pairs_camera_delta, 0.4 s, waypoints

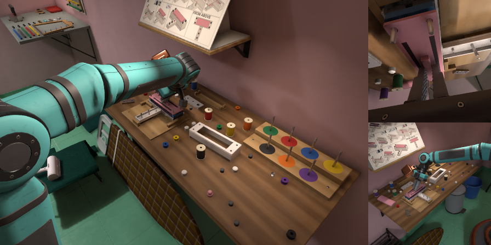R -78 -97 957, -35 35 87, -77 42 -48, 11. Camera 588, -3 -78 -63

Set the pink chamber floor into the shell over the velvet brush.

position x=+0 y=+4 z=+3 grip=-4
